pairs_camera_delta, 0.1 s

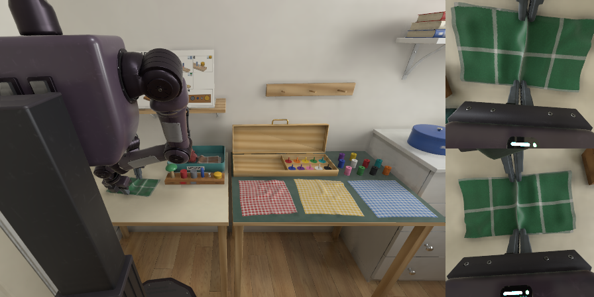R -479 215 1013, 7 63 77, 99 5 -13, 3. L -461 156 1126, 2 89 45, -99 -5 13, 4. Base. Camera 1482, -2 -88 -48

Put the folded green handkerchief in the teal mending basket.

R: position x=+0 y=-5 z=-3 grip=-1 | L: position x=+0 y=-5 z=-3 grip=+2 | base forward=+0 left=+0 turn_left=+0.0
